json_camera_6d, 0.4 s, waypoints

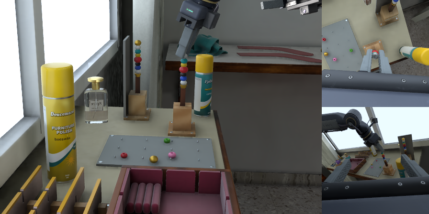R 315 -279 1150, -85 20 -48, -49 2 87, 110. L 53 -131 1035, -33 84 43, 46 -25 85, 14. Camera 374, 2 -96 -29
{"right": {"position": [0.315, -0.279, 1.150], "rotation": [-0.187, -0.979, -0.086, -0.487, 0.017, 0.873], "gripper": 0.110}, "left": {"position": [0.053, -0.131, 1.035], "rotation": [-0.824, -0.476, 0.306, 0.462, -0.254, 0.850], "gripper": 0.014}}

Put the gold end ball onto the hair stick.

{"right": {"position": [0.315, -0.279, 1.150], "rotation": [-0.186, -0.979, -0.087, -0.487, 0.015, 0.873], "gripper": 0.110}, "left": {"position": [0.055, -0.131, 1.035], "rotation": [-0.825, -0.475, 0.308, 0.462, -0.250, 0.851], "gripper": 0.030}}
